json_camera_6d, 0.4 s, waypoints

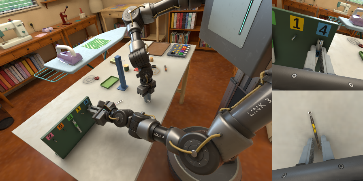R 71 54 828, 11 75 65, 71 -52 48, 18. L -224 94 677, -84 -10 53, 47 -62 63, 11. Base. Camera 597, -11 -75 -65
{"right": {"position": [0.071, 0.054, 0.828], "rotation": [-0.694, -0.410, 0.592, 0.711, -0.518, 0.476], "gripper": 0.018}, "left": {"position": [-0.224, 0.094, 0.677], "rotation": [-0.264, -0.779, -0.569, 0.468, -0.619, 0.631], "gripper": 0.011}, "base": [0.000, 0.000, 0.000]}

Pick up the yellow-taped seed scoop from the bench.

{"right": {"position": [0.071, 0.054, 0.829], "rotation": [-0.694, -0.410, 0.592, 0.711, -0.518, 0.475], "gripper": 0.002}, "left": {"position": [-0.225, 0.094, 0.678], "rotation": [-0.264, -0.779, -0.568, 0.469, -0.619, 0.630], "gripper": 0.028}, "base": [0.000, 0.000, 0.000]}
